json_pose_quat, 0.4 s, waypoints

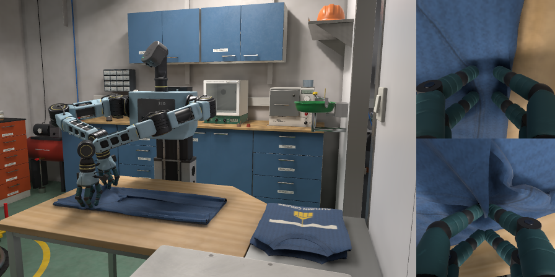R 307 -142 41, -21 9 -97, -44 -90 1, 0, tips 18 -10 132, 19 7 133, -19 5 132, -19 -7 132. L 500 -117 18, 0 0 -100, 100 -1 0, 16, tips 19 16 131, 19 -16 131, -19 -16 131, -19 16 131. Base. Camera 1624 729 493, -94 -29 -16, -30 95 0
{"right": {"position": [0.307, -0.142, 0.041], "rotation": [0.022, -0.968, 0.223, 0.111], "gripper": 0.000, "thumb": [0.018, -0.010, 0.132], "index": [0.019, 0.007, 0.133], "middle": [-0.019, 0.005, 0.132], "ring": [-0.019, -0.007, 0.132]}, "left": {"position": [0.500, -0.117, 0.018], "rotation": [0.001, -0.712, -0.703, 0.000], "gripper": 0.016, "thumb": [0.019, 0.016, 0.131], "index": [0.019, -0.016, 0.131], "middle": [-0.019, -0.016, 0.131], "ring": [-0.019, 0.016, 0.131]}, "base": [0.000, 0.000, 0.000]}

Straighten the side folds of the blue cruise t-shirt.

{"right": {"position": [0.293, -0.142, 0.034], "rotation": [0.025, -0.970, 0.223, 0.097], "thumb": [0.018, -0.005, 0.130], "index": [0.019, -0.002, 0.129], "middle": [-0.019, -0.003, 0.129], "ring": [-0.019, -0.001, 0.129]}, "left": {"position": [0.500, -0.117, 0.015], "gripper": 0.017, "thumb": [0.019, 0.017, 0.131], "ring": [-0.019, 0.017, 0.132]}}
